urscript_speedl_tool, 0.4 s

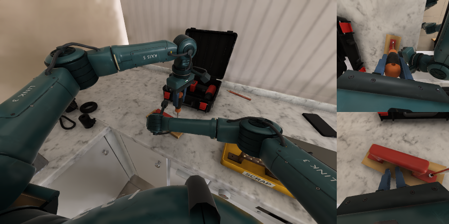R -35 482 436, 5 74 67, 100 2 -8, 14. L 44 316 407, -2 100 2, -66 0 -75, 32. Base. Head 11 43. Camera 515, 0 68 73, 100 0 0

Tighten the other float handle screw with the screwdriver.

speedl(in_tool([0.000, 0.000, 0.000, 0.00, 0.00, 0.00]), a=5) # right
rq_move(222) # right
speedl(in_tool([0.004, 0.003, 0.000, -0.05, 0.00, -2.22]), a=5) # left
rq_move(255) # left
set_base([0.000, 0.000, 0.000])
set_head([0.00, 0.00])
